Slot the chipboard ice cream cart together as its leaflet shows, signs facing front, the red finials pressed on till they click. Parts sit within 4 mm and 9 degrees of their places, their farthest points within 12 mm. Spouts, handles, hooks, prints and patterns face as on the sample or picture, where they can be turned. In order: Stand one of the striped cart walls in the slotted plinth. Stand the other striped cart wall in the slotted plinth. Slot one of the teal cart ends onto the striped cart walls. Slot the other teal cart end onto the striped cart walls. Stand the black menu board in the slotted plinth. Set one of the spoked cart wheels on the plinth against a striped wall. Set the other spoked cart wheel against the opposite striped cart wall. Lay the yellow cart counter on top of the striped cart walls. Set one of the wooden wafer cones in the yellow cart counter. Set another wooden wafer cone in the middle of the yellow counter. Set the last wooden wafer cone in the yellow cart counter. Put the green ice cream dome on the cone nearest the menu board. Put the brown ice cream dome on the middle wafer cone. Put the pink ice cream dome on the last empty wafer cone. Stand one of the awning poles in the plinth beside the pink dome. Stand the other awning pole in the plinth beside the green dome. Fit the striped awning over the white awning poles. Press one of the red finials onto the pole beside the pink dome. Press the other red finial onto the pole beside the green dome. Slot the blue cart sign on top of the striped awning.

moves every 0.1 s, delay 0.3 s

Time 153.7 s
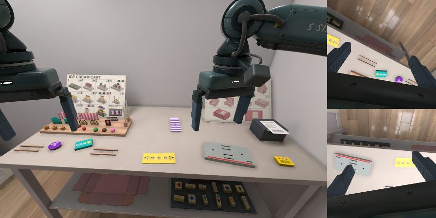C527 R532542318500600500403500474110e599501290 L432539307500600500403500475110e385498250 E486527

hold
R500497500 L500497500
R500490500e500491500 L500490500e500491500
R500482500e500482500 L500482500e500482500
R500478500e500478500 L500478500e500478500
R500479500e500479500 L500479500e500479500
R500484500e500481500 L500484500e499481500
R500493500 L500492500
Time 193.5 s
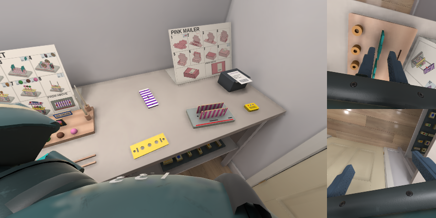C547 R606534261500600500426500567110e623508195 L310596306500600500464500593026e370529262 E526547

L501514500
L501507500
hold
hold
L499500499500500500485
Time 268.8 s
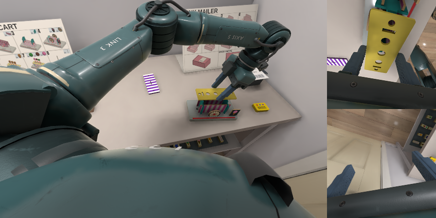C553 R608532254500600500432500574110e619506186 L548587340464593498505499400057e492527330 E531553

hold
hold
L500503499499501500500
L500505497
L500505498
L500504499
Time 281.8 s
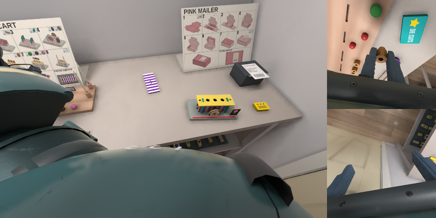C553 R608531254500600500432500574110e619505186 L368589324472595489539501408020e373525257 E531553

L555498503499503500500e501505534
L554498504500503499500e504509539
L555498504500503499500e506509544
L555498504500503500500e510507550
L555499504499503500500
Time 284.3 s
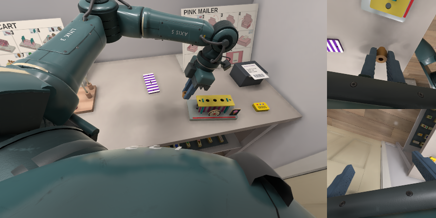C553 R608532254500600500432500574110e619506186 L521585337469595497508500400020e462526342 E531553

L554502506501504499500
L539511504501503499500
L523519503
L510516502
hold
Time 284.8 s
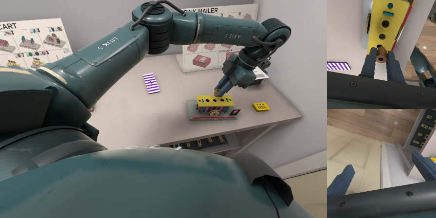C553 R608532254500600500432500574110e619506186 L551585339469595499502500400020e493528330 E531553

hold
hold
hold
L500503500
L501506500
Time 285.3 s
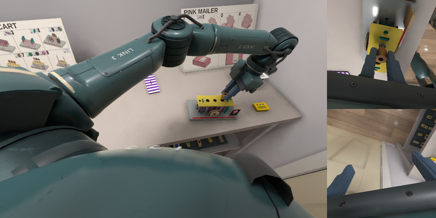C553 R608532254500600500432500574110e619506186 L557591340470595500500500400020e500531325 E531553

L501507500
L500506500
L499506500
L500507500
L500508500
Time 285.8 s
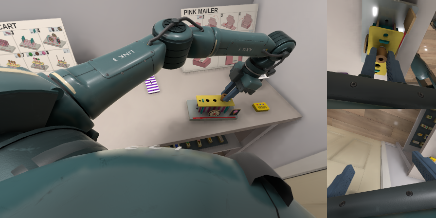C553 R608532254500600500432500574110e619506186 L557593340469595500501500400020e501533324 E531553

L500508500
hold
hold
hold
L500504500
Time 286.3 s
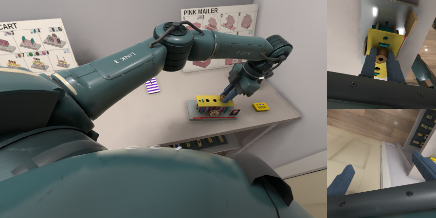C553 R608532254500600500432500574110e619506186 L557595340469595500501500400020e501534324 E531553

L500501500499500500514
hold
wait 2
L500497500
L499484500
L495472499500500499510
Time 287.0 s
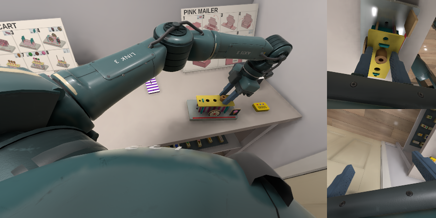C553 R608532254500600500432500574110e619506186 L557596340469595499501499400034e501534324 E531553

L478473498500498499500
L461482497500497499500
L450492496500497499500
L446499495500497498500
L444503494500496498500
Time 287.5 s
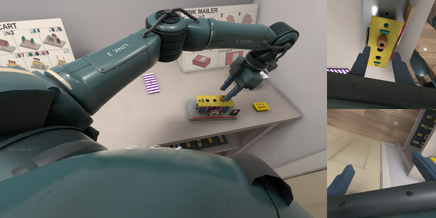C553 R608532254500600500432500574110e619506186 L553587340470595499501499400044e495529329 E531553

L443503494500496499500
L443503495499496499500
L445504495499496499500
L445504495500497499500
L444503495500497499500
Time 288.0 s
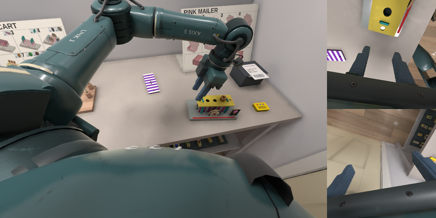C553 R608532254500600500432500574110e619506186 L525585337474597499507501400044e464526342 E531553

L445503495500496498500e441498490
L444504495500496498500
L445503495500497499500
L446503495500497499500
L445503495500496498500
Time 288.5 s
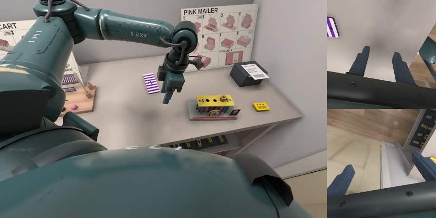C553 R608532254500600500432500574110e619506186 L495587335478598498514501401044e432527341 E531553

L446503495500496498500
L447503496500497499500
L447503496500497499500
L447503496501496498500
L447502497501496498500
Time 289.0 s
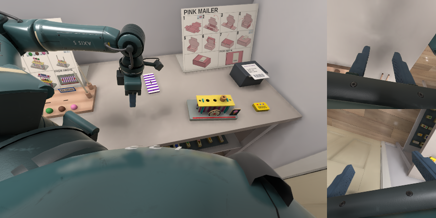C553 R608531254500600500432500574110e619506186 L464588333482598498521502402044e400530324 E531553

L446502497500497498500
L446503497501497499500e478507439
L447503497501497499500e483509440
L447503497501496498500e491506446
L445503497500496499500e495505451
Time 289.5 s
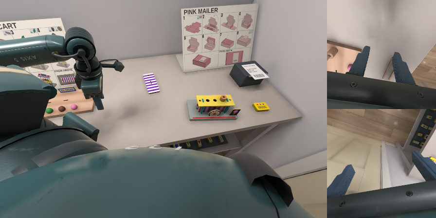C553 R608531254500600500432500574110e619506186 L434590330486599497527501404044e378533293 E531553

L446503498501497499500
L446503498501497498500
L446503497501497499500e502502468
L446503497501497499500e503503476
L445503497501497499500e503502482
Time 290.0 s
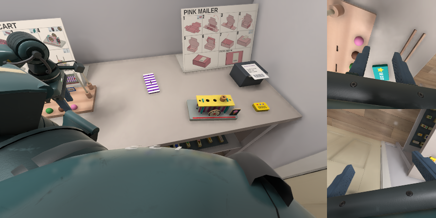C553 R608531254500600500432500574110e619506186 L404591328489599498533502406044e373536264 E531553

L445503497500497499500e502501488
L445503497500496499500e501500494
L445503497501496499500e501501497
L444503497501497499500e500502501
L445503498501497499500e499502507
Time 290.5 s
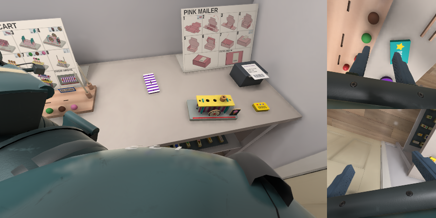C553 R608531254500600500432500574110e619506186 L374593326493600498539501408044e374537251 E531553

L445502498501497499500e497501515
L444502498501497499500e497500519
L445503498500497499500e497501526
L447503498500496499500
R500500500 L452504499501496499500
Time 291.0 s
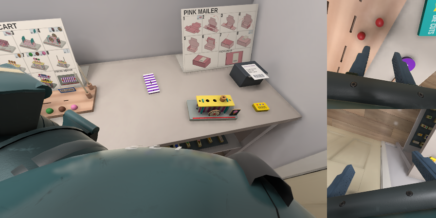C553 R608532254500600500432500574110e619506186 L344595323497600499545501411044e374538254 E531553

L461509499
L472518500500499501500
L484518501
L494509502
hold
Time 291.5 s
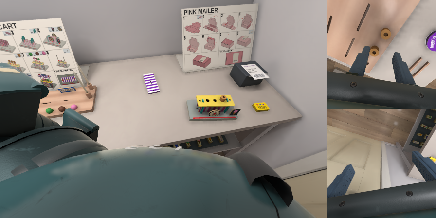C553 R608532254500600500432500574110e619506186 L318597321501600500550500414044e373538270 E531553

hold
L500500501
L500505501500500500489
L500513502
L499516502
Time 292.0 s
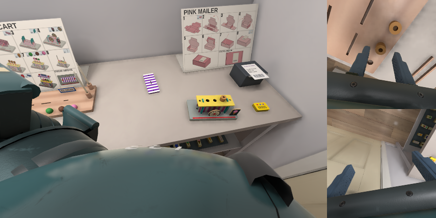C553 R608532254500600500432500574110e619506186 L314602321500600500551500414044e374540276 E531553

L500514501
L500509500
hold
hold
hold
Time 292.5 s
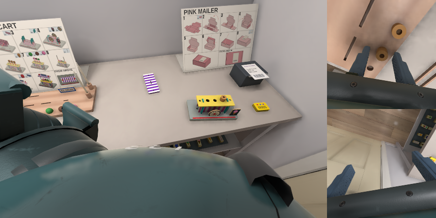C553 R608532254500600500432500574110e619506186 L314608322500600500551500414041e374542278 E531553

L500500500500500500483
hold
hold
hold
L502492500
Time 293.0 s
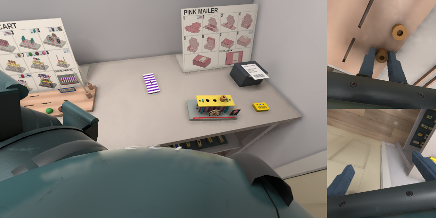C553 R608532254500600500432500574110e619506186 L314609321500600500551500414020e375543279 E531553

L504478500
L513473501500501500500e495490479
L528478502500502500500e496494467
L539485502500503500500e498497462
L548491502500503499500
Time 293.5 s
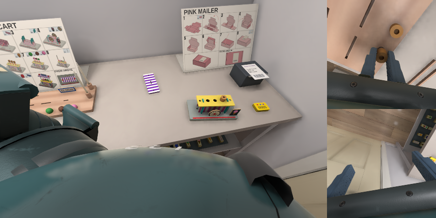C553 R608532254500600500432500574110e619506186 L315603322500600500551500414020e374541276 E531553

L555496503500503499500
L557498503500503499500e503502474
L557498503500504498500e503502480
L558498504500504498500e502500487
L558498504500503499500e502502490
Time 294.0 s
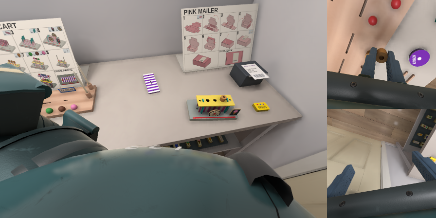C553 R608531254500600500432500574110e619506186 L339596323499600500546501411020e373538258 E531553

L558498504500503499500e501501495
L557498504500504499500e500501500
L557497503499504499500e499501505
L558497503499504499500e498500509
L556497504500503499500e498501515
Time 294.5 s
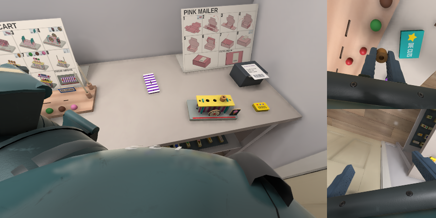C553 R608532254500600500432500574110e619506186 L369595326499600500540501408020e374538250 E531553

L556497504500503499500e497501518
L557497504500504499500e497501524
L556497503499504499500
L555497503499504499500
L554497503500503499500
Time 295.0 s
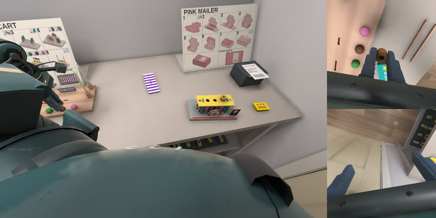C553 R608531254500600500432500574110e619506186 L400593328499600500533501406020e373538256 E531553

L555497503500503499500e506498548
L555497502499504500500
L554497503500504500500
L554497503500503500500
L554497504500503499500
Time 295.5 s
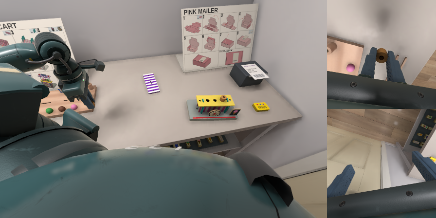C553 R608531254500600500432500574110e619506186 L431592330499600500527500404020e374537278 E531553

L554497504500503499500
L554497504500503500500
L555497504500504500500e545488551
L555497504500504500500e550487546
L554496504500504500500e551488539
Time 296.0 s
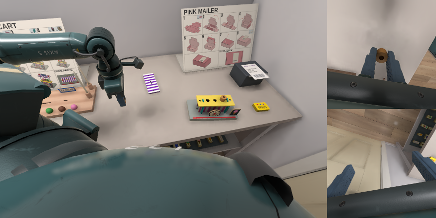C553 R608531254500600500432500574110e619506186 L461590333499600500521500402020e387532310 E531553

L555497505500504499500
L554497505500503499500
L554497504500503500500
L555497504500504500500
L556497505501504500500
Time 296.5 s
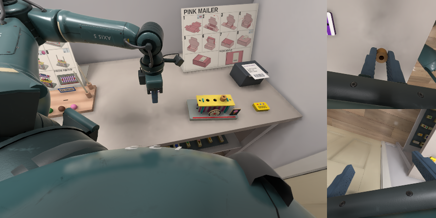C553 R608531254500600500432500574110e619506186 L492588335499600500513500401020e414525334 E531553

L555497505501504499500
L555497505501504499500e553498503
L555497505500504500500e553498499
L555498506500504500500e553500495
L553501506501504499500e552501491
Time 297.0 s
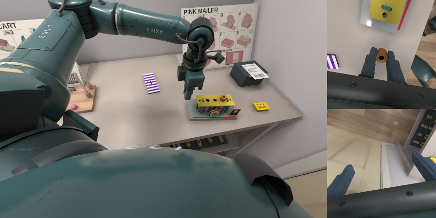C553 R608531254500600500432500574110e619506186 L522586337499600500507500400020e445524343 E531553

L540511504e539506491
L523519503
L509514503
L503505501
hold
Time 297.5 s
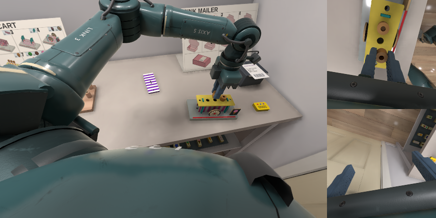C553 R608531254500600500432500574110e619505186 L548588339499600500501500400020e472524340 E531553

L499500500
L499500501
L500502502
L501503503
L501505502
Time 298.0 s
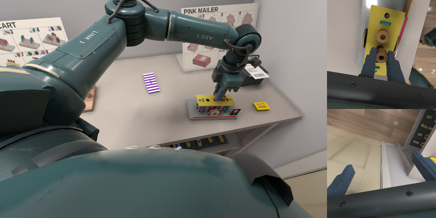C553 R608531254500600500432500574110e619505186 L549591339499600500501500400020e475526339 E531553

L501506501
L500507500
L500507500
L500508500
L499508501
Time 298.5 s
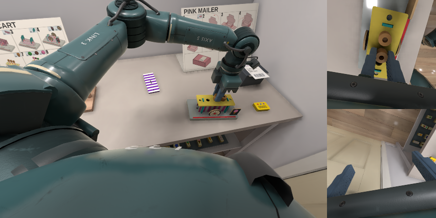C553 R608531254500600500432500574110e619505186 L550593340499600500501500400020e475528339 E531553

hold
hold
hold
hold
L499504500
L500501500500500501514
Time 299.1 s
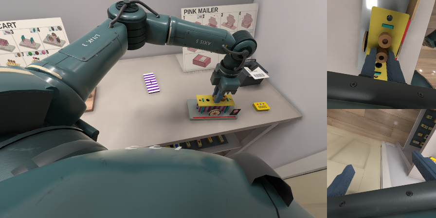C553 R608531254500600500432500574110e619505186 L550595341500600500501500400020e475529339 E531553

hold
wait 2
L499497500
L499485500
L496473500500500500510
L480473499500499500500
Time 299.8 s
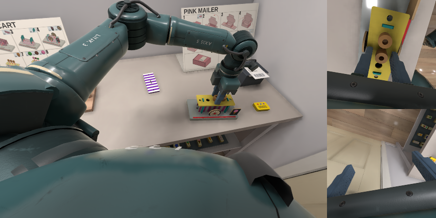C553 R608531254500600500432500574110e619505186 L550595340499600500501500400034e476529339 E531553

L463480497500498500500
L452490496499497500500
L448498496499496500500
L446503496500496500500
L446504495500496500500
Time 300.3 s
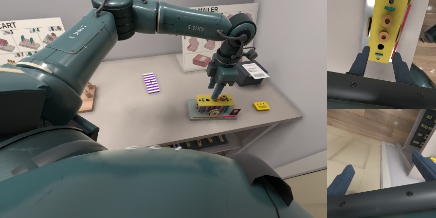C553 R608531254500600500432500574110e619505186 L541584340499600500502501400044e466523341 E531553

L447503495499497501500
L447503496499497501500
L446503496499496500500
L446503495499496500500e447503482
L447503495500497501500e449502478
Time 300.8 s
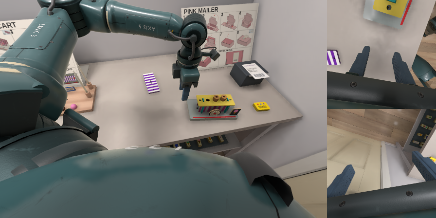C553 R608531254500600500432500574110e619505186 L513585338500600500509500400044e438523342 E531553

L447504496500497501500
L448504496499496500500
L448502496500496500500
L448502496500496500500
L448503496500497500500
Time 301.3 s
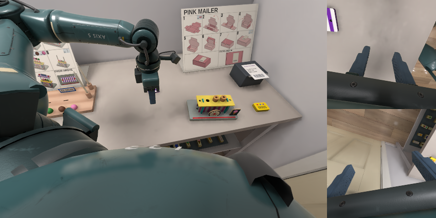C553 R608532254500600500432500574110e619506186 L483587336500600500516500401044e408526331 E531553

L448503497500497501500
L448503497500496501500
L448503497500496500500
L447503497500496500500e479513443
L448503498500497501500e486513449
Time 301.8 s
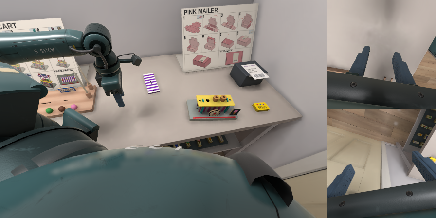C553 R608531254500600500432500574110e619506186 L454588333500600500523500403044e384532306 E531553

L448503498500497501500
L447503497500496500500
L447503497500496500500e497505457
L447503498500497501500e499505463
L447503498500497501500e501503470
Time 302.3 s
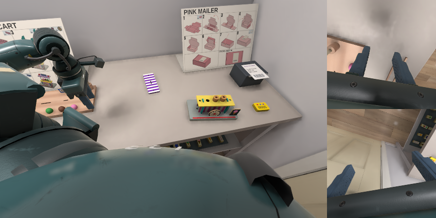C553 R608531254500600500432500574110e619506186 L425590331500600500529500404044e374538276 E531553

L447503497500496501500e502501475
L447503497500496501500e502501479
L446503498501496501500e502499484
L446503498500497501500e501499489
L447503497500497500500e501499494
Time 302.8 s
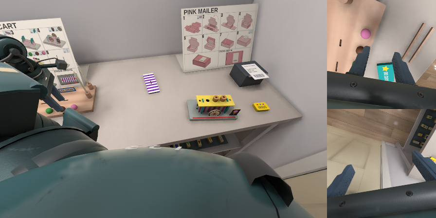C553 R608532254500600500432500574110e619506186 L395592329500600499536499407044e373540257 E531553

L447503497500496500500e501501497
L447503497500496501500e500500501
L446504498500497501500e499500506
L446503498500497501500
L446503498500496501500
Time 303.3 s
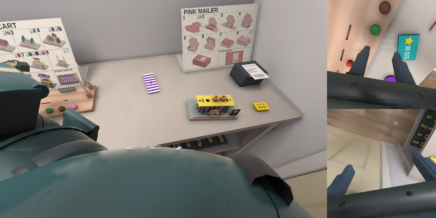C553 R608532254500600500432500574110e619506186 L366593327501600500542499409044e374540252 E531553

L446504498500496501500
L450507498500496501500e498500524
L463515499e500505520
L478521500e501509515
L491514501
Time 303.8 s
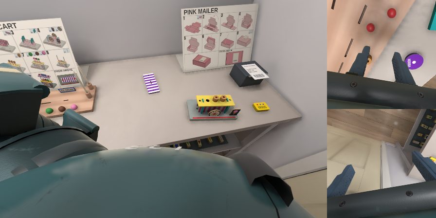C553 R608531254500600500432500574110e619506186 L337595324501600500548499413044e373539259 E531553

hold
L500500501500500501500
hold
L500502500500500501489
L500509501
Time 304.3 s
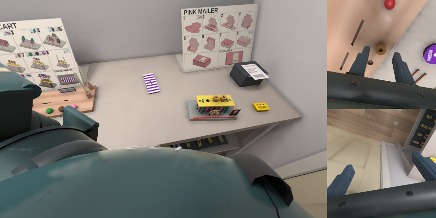C553 R608532254500600500432500574110e619506186 L326602324501600500550499414044e373541266 E531553

L499516501
L499516501
L500513500
hold
L500502500
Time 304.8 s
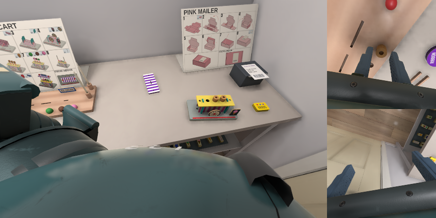C553 R608532254500600500432500574110e619506186 L326606324499600499550500414033e373542266 E531553

hold
L500500501500500500483
hold
hold
hold
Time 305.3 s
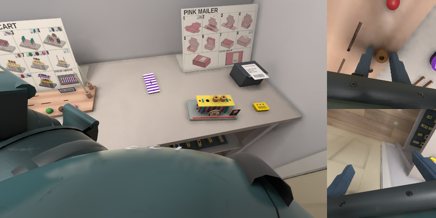C553 R608532254500600500432500574110e619506186 L326609324499600500550500414033e374544267 E531553

hold
hold
L501492500
L503478500
L514472500
L532476501500502499500e500496479
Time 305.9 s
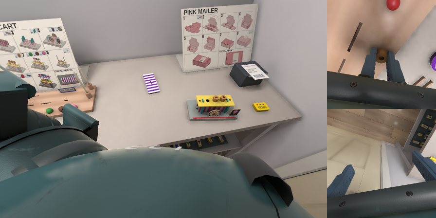C553 R608532254500600500432500574110e619506186 L326609324499600499550500414020e374544267 E531553

L547484503500503499500
L553491504500504499500
L555496503500504499500e502501483
L555497503500503499500e502503487
L556497503500503499500e502503490
